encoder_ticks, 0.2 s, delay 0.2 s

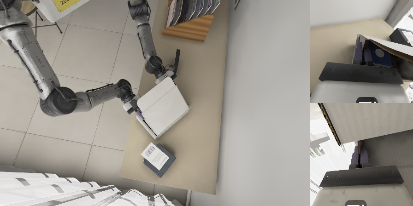R joints 59 17 -123 86 -22 -84 132, 533 -82 899, 97 -5 -24, 6 100 5, 2. L joints 2 9 -29 88 -60 -30 77, 538 133 897, 97 0 -23, 2 -100 5, 2. Torso joints 504. Camera 759 -246 1891, -23 24 -94, 67 74 3
2716,2238,651,3025,1796,1087,3544,2,2075,2154,1719,3054,1364,1710,2923,2,504

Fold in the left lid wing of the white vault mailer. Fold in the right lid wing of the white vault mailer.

2717,2240,650,3027,1796,1092,3541,22,2076,2157,1716,3058,1378,1703,2912,0,502
